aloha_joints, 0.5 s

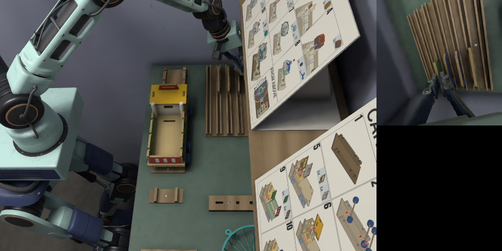R joints -30 47 8 87 -38 31 -25, 603 325 79, 40 1 -91, -91 1 -40, 7. Torso joints 344. Base. Camera 515 -562 1024, -8 57 -82, 100 3 -7
[-0.522, 0.824, 0.132, 1.520, -0.657, 0.538, -0.445, 0.05, 0.344, 0.000, 0.000, 0.000]

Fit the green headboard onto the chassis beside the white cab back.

[-0.509, 0.703, 0.132, 1.615, -0.603, 0.561, -0.381, 0.04, 0.344, 0.000, 0.000, 0.000]
